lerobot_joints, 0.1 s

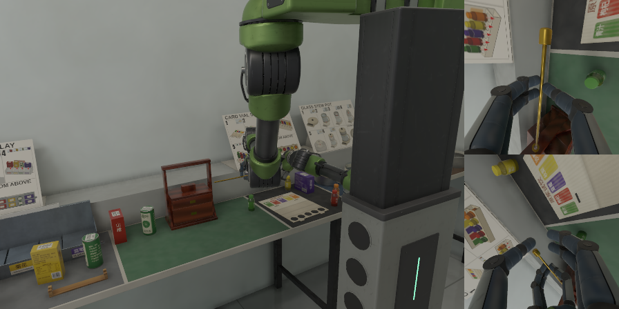R joints -18 -7 105 -61 -34 -98, 610 -129 165, 70 9 -71, -67 42 -61, 18, tips 0 -18 146, 12 17 147, -12 17 147. L joints -24 26 78 -2 -100 22, 681 0 158, 70 -1 -72, -72 2 -70, 2, tips 0 9 146, 12 -10 147, -12 -9 146. Torso joints 705. Base. Camera -577 626 664, 88 -39 -27, -42 -91 -4
{"right_j1.pos": -17.6, "right_j2.pos": -6.7, "right_j3.pos": 104.9, "right_j4.pos": -61.2, "right_j5.pos": -33.6, "right_j6.pos": -97.8, "right_grip.pos": 14, "right_thumb_x.pos": 0.0, "right_thumb_y.pos": -18.2, "right_thumb_z.pos": 145.7, "right_index_x.pos": 11.5, "right_index_y.pos": 16.8, "right_index_z.pos": 146.9, "right_middle_x.pos": -11.5, "right_middle_y.pos": 17.2, "right_middle_z.pos": 146.7, "left_j1.pos": -23.9, "left_j2.pos": 25.8, "left_j3.pos": 77.8, "left_j4.pos": -1.8, "left_j5.pos": -99.6, "left_j6.pos": 22.3, "left_grip.pos": 1, "left_thumb_x.pos": 0.0, "left_thumb_y.pos": 9.3, "left_thumb_z.pos": 145.5, "left_index_x.pos": 11.5, "left_index_y.pos": -9.9, "left_index_z.pos": 147.0, "left_middle_x.pos": -11.5, "left_middle_y.pos": -9.4, "left_middle_z.pos": 146.4, "t1.pos": 704.6, "forward.pos": 0.0, "left.pos": 0.0, "turn_left.pos": 0.0}

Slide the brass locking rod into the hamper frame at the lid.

{"right_j1.pos": -17.6, "right_j2.pos": -6.7, "right_j3.pos": 104.9, "right_j4.pos": -61.2, "right_j5.pos": -33.6, "right_j6.pos": -97.8, "right_grip.pos": 14, "right_thumb_x.pos": 0.0, "right_thumb_y.pos": -18.1, "right_thumb_z.pos": 145.8, "right_index_x.pos": 11.5, "right_index_y.pos": 17.0, "right_index_z.pos": 147.0, "right_middle_x.pos": -11.5, "right_middle_y.pos": 17.3, "right_middle_z.pos": 146.8, "left_j1.pos": -23.9, "left_j2.pos": 26.1, "left_j3.pos": 77.3, "left_j4.pos": -2.0, "left_j5.pos": -99.6, "left_j6.pos": 22.4, "left_grip.pos": 0, "left_thumb_x.pos": 0.0, "left_thumb_y.pos": 4.3, "left_thumb_z.pos": 143.5, "left_index_x.pos": 11.5, "left_index_y.pos": -3.9, "left_index_z.pos": 144.0, "left_middle_x.pos": -11.5, "left_middle_y.pos": -4.4, "left_middle_z.pos": 143.4, "t1.pos": 704.6, "forward.pos": 0.0, "left.pos": 0.1, "turn_left.pos": 0.0}
